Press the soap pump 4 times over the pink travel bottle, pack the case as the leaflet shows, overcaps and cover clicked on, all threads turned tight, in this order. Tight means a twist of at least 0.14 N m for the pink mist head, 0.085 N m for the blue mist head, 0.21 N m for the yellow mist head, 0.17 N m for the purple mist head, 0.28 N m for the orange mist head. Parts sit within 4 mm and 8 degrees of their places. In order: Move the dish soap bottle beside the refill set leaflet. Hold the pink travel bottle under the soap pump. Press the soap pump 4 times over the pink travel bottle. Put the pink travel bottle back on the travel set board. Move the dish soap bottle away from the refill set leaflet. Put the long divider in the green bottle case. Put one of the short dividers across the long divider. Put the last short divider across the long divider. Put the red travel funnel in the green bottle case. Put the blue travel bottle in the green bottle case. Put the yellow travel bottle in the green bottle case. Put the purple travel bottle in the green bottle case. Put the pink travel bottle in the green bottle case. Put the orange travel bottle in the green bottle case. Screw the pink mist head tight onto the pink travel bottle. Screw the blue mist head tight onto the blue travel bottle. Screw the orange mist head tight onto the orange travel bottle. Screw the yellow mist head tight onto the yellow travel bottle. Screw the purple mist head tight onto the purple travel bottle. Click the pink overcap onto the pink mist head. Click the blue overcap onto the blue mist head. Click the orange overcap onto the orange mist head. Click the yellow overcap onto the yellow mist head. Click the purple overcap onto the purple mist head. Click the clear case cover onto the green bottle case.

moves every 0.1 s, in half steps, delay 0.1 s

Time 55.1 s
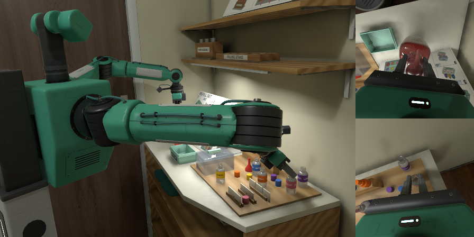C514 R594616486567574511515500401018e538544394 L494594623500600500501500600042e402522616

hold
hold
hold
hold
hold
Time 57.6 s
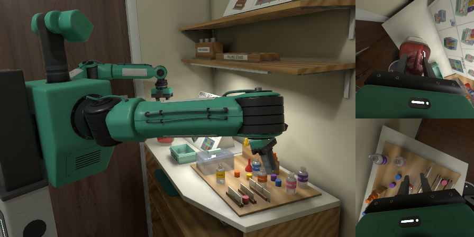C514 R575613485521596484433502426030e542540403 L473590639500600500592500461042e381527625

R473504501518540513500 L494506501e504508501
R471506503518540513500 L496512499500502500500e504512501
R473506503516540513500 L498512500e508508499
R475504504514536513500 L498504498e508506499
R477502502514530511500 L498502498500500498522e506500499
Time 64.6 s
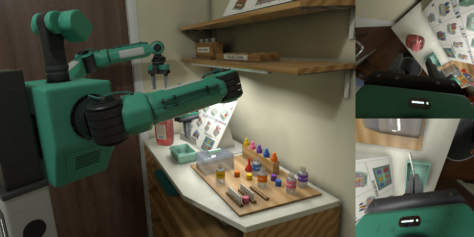C514 R501608578500600499420499440002e534537492 L472558640500600500590500457064e381514621

R481546527
R497534506
R503518496
hold
hold
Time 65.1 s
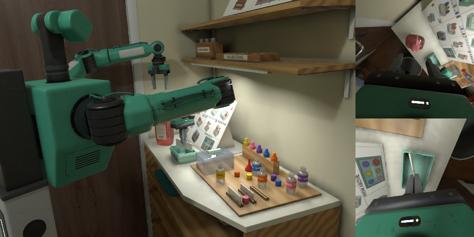C514 R499616582500600500421500439002e532542496 L472558640500600500590500457064e381514621

hold
hold
hold
hold
hold
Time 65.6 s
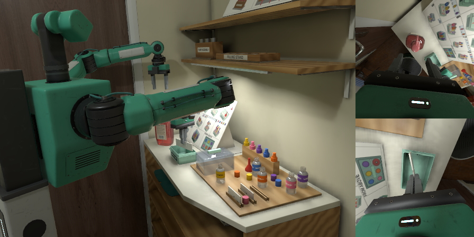C514 R499616582500600500421500439002e532542496 L472558640500600500590500457064e381514621

hold
R501498496
hold
R501498496
hold
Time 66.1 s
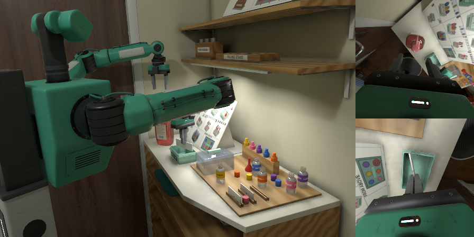C514 R499616582500600500421500439002e532542496 L472558640500600500590500457064e381514621

hold
hold
R496500501
R493502503
R491502504
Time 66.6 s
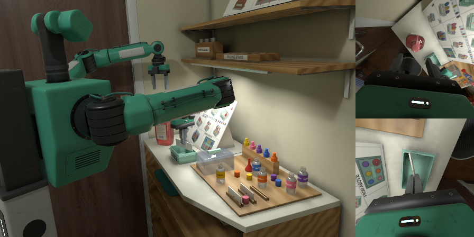C514 R498616582500600500421500439002e532542497 L472558640500600500590500457064e381514621

R491502504
R493502505502498500500
R495504503
R498504500
R499506496
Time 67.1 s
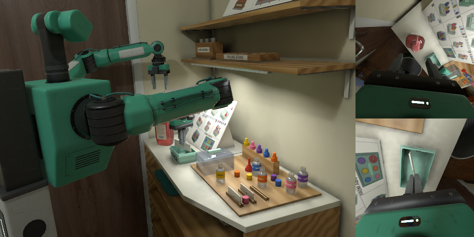C514 R497617584499600501422500438002e531543498 L472558640500600500590500457064e381514621

R501508496500504500500
R500506498500514500500
R500502498500526498500
R498500498500532498500
R498498498500532500500
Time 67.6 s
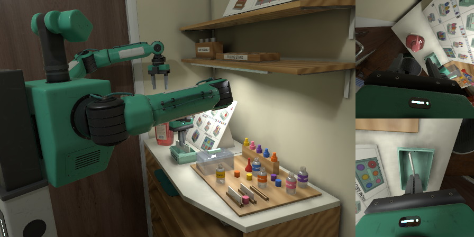C514 R497619584500600501412500453002e531543498 L472558640500600500590500457064e381514621

R501498496500526500500
R501500496500522500500
hold
R500502498
R500504498e498496502
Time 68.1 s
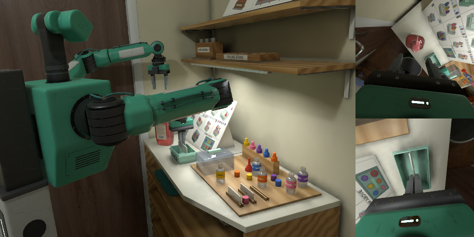C514 R497620584500600500406500467002e531544498 L472558640500600500590500457064e381514621

R500506498e498498502
R498506498e497510506
R498508498500502500500e500514500
R500508498e497506504
R501510496e497510506
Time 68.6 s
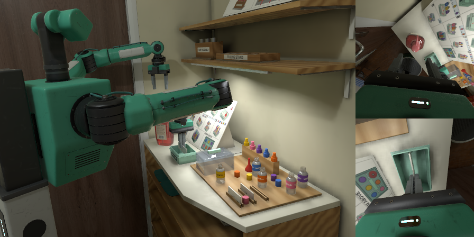C514 R497622584500600501405500468002e530544499 L472558640500600500590500457064e381514621

R499510496e500514500
R500508498e497506504
R500510498e497510504
R500508498e497510504
R501510496
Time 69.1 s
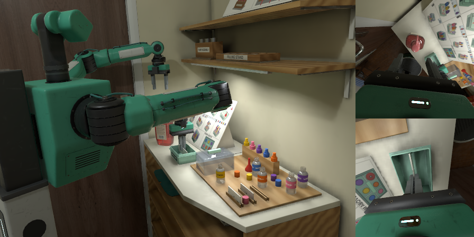C514 R497625584500600500405500468002e530546499 L472558640500600500590500457064e381514621

R498510498
R498510498
R500508498
R500508498
R498510498
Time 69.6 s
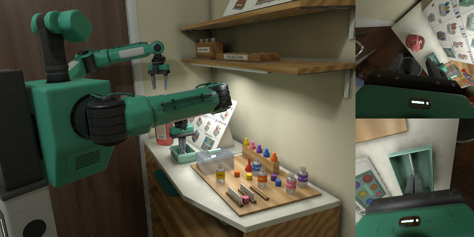C514 R497628584500600500405500468002e530548499 L472558640500600500590500457064e381514621

R499510496
R500498498
hold
hold
R499498496
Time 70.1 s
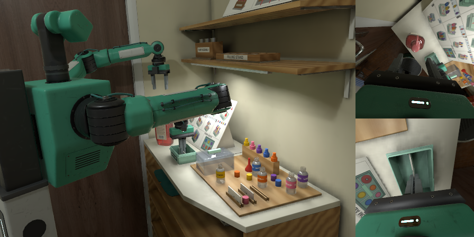C514 R497629584500600501405500468002e530548500 L472558640500600500590500457064e381514621

hold
hold
R500498498500500500514
hold
hold
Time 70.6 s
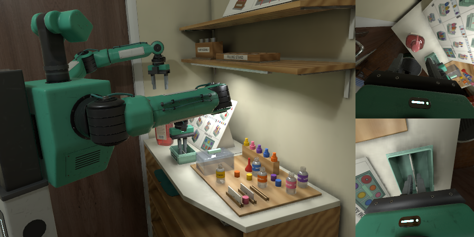C514 R497629584500600500405500468016e530548500 L472558640500600500590500457064e381514621

hold
hold
R498484498
R499464496502500500514
R507444485502510500500
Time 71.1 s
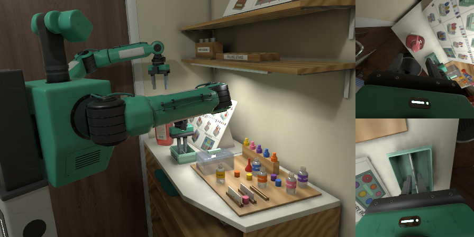C514 R497626584500600501405500467017e530546499 L472558640500600500590500457064e381514621

R516432468500524500500
R530440445500548500500
R543458420500572500500
R551470408500584500500
R554474404500586500500e539476407
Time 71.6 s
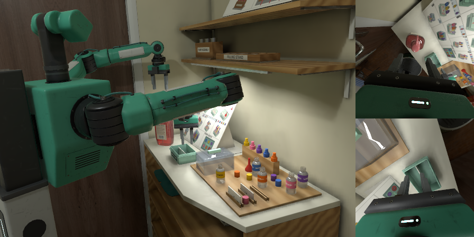C514 R506612568501600502402500519030e540537481 L472558640500600500590500457064e381514621

R552476402498586502500e533476404
R553478400498588502500e528478401
R557484397498588500500
R560490391498586500500
R558498393500584500500
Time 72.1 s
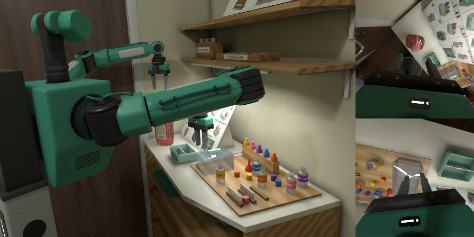C514 R522607540500600501448500585030e547531451 L472558640500600500590500457064e381514621

R552502402500584500500
R549504411498586500500
R545508417498586500500e496506420
R545510417498586500500e492506419
R546512413500586500500e487512416
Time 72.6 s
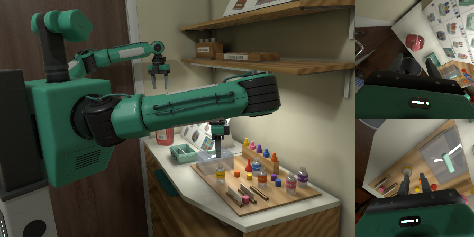C514 R536609515501600501527499596030e547533424 L472558640500600500590500457064e381514621

R547514411500586500500
R549516409500588500500
R544518414498580500500
R540518422498572500500
R531512443500554500500
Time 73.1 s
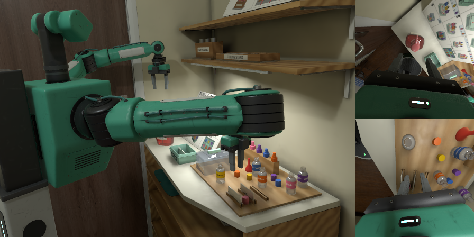C514 R549614492500600501587499549030e541540400 L472558639500600500590500457064e381514621

R519508461500536500500
R510502479498520500500
hold
R498498500
hold
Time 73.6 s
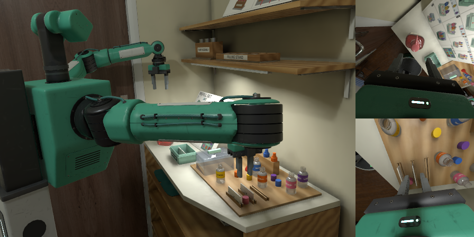C514 R552615486500600500595500532030e538541395 L472558640500600500590500457064e381514621

hold
hold
hold
hold
hold
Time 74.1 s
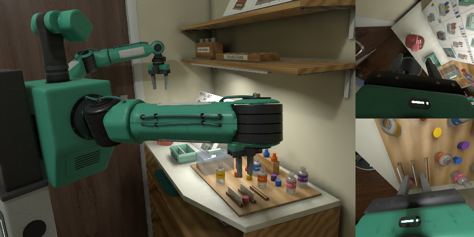C514 R552615486500600500595500533030e538541395 L472558640500600500590500457064e381514621

R498498502
hold
hold
R494514497
R492532497e504500509
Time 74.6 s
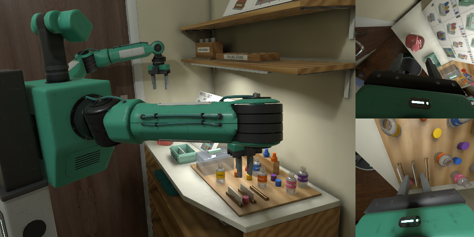C514 R552617486500600500595500533030e539542395 L472558640500600500590500457064e381514621

R494542497
R498540498
R498534498
R496524499
R496512499
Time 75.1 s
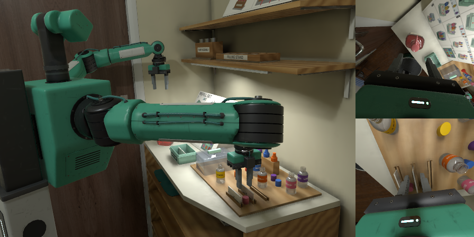C514 R552627486500600500595500533030e540543397 L472558640500600500590500457064e381514621

hold
hold
R498498500500500500470
hold
hold
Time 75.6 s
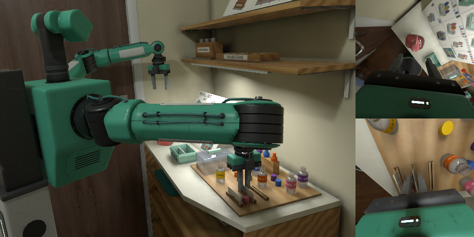C514 R552628486500600500595500533002e540543397 L472558640500600500590500457064e381514621

hold
hold
hold
R498478500
R496456501
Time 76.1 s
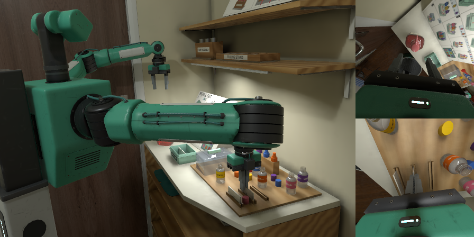C514 R552626486500600500595500533002e539543397 L472558640500600500590500457064e381514621

R493430507
R484414520500498500500e503476509
R461426548500484500500e515466539
R439446576500470500500
R428464593500466500500
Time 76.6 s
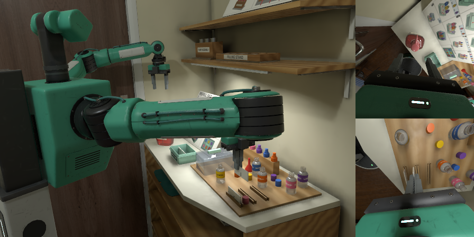C514 R544608496500600500590500543002e542537404 L472558639500600500590500457064e381514621

R426474596500466500500
R426478596500466500500e524472612
R426480596502466500500e516468617
R427482599502466500500
R431490599500466500500
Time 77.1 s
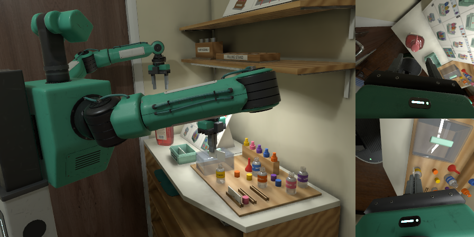C514 R524603523500600500571500570002e547529434 L472558640500600500590500457064e381514621

R435496602500466500500
R436500604502466500500
R440508605502466500500e482504621
R444514606502466500500e474510619
R448518608502466500500e467516618
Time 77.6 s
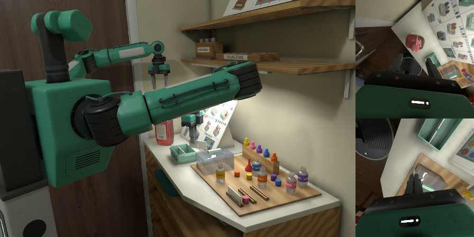C514 R507604552500600500544500590002e543529469 L472558640500600500590500457064e381514621

R452522607502468500500e459522615
R452524607502468500500
R455526606502466498500
R461524595502470498500
R467520579502476498500
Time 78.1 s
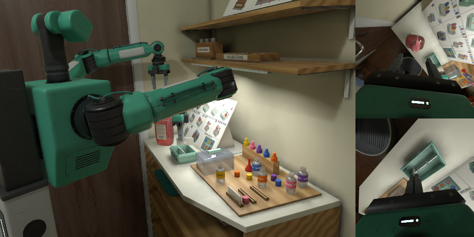C514 R493611582500600499515501599002e530535498 L472558640500600500590500457064e381514621

R478520553502484500500
R491522525502492500500
R501514506
hold
hold
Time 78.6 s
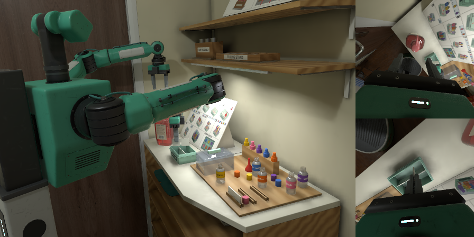C514 R490615590500600500507500600002e525539505 L472558640500600500590500457064e381514621

hold
hold
hold
hold
hold
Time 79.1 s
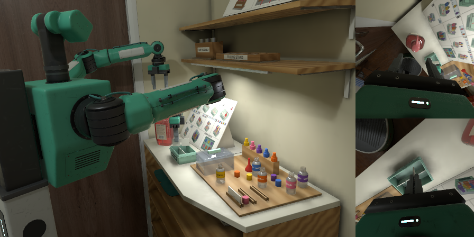C514 R490615590500600500507500600002e525539505 L472558640500600500590500457064e381514621

hold
R501498494
R503498494
hold
hold
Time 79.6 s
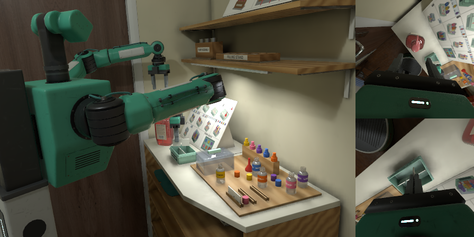C514 R490615589500600500507500600002e526539504 L472558640500600500590500457064e381514621

hold
R498500498
R498504498
R498508498500500498500
R500508498
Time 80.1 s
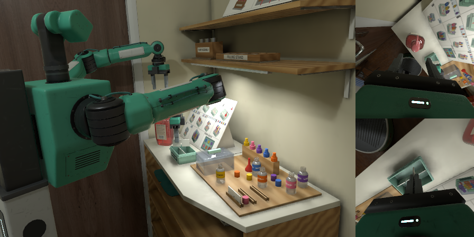C514 R490617589501600500507500600002e525540505 L472558640500600500590500457064e381514621

R500508498
R498508498
R499506496500490500500
R499504492500474500500
R502502490500464500500
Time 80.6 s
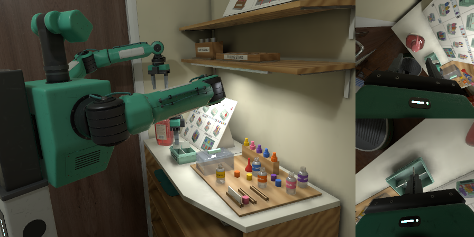C514 R490619589501600500498500600002e525541505 L472558640500600500590500457064e381514621

R502500490500462500500
R502498490500464500500
R501498492500470500500
R501500494500480500500
R501500496500490500500
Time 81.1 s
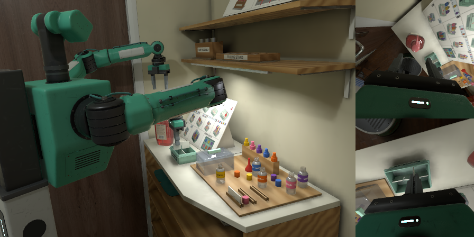C514 R491619587501600500468500595002e526542504 L472558640500600500590500457064e381514621

R499502496
R498504498
R500508498
R500508498
R501508496
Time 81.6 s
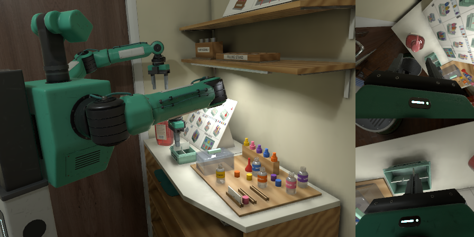C514 R491621587501600500467500594002e526543504 L472558640500600500590500457064e381514621

R501510496
R499510496
R498508498
R500508498
R500510498
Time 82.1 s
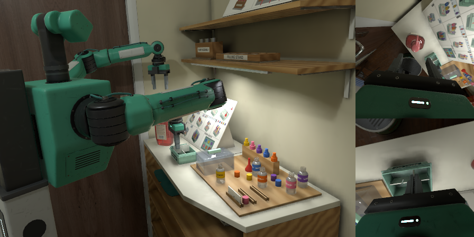C514 R491624587501600500467500594002e526545504 L472558640500600500590500457064e381514621

R500510498
R501510496
R501510496
R500510498
R498508498
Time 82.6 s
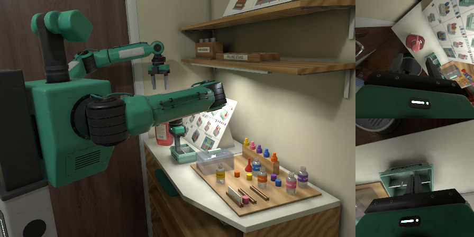C514 R491628587501600500467500594002e526547504 L472558640500600500590500457064e381514621

R498508498
R500508498
R500508498
R500498498
hold
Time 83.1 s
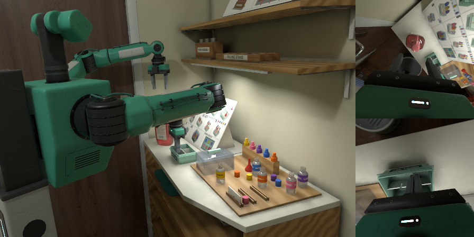C514 R491629587501600500467500594002e526548505 L472558640500600500590500457064e381514621

hold
hold
hold
hold
R501498496500500500514
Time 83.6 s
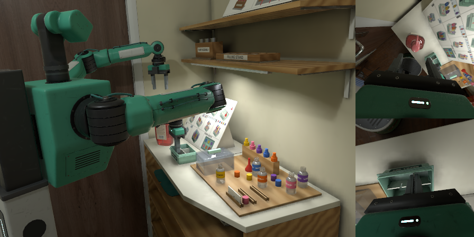C514 R491629587501600500467500594002e526547505 L472558640500600500590500457064e381514621

hold
hold
R498498498
R498492498
R500476498
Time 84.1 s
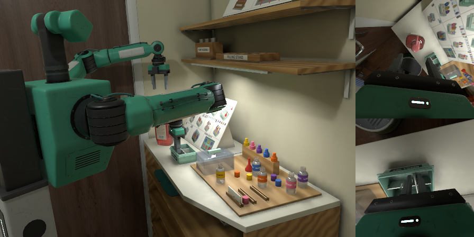C514 R491629587501600500467500594016e526547504 L472558640500600500590500457064e381514621

R504460489502504500514
R517454460502516500500
R531454428500530500500
R543460406500540502500
R548466393500544502500
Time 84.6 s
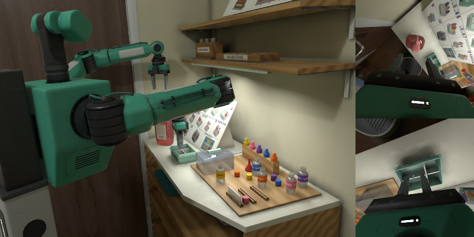C514 R497618574501600501487499599030e535539491 L472558640500600500590500457064e381514621

R550468389498546500500
R550470389498546500500
R548478389498544502500e536480389
R551482387498544502500e528484387
R551488387498542500500e524494380
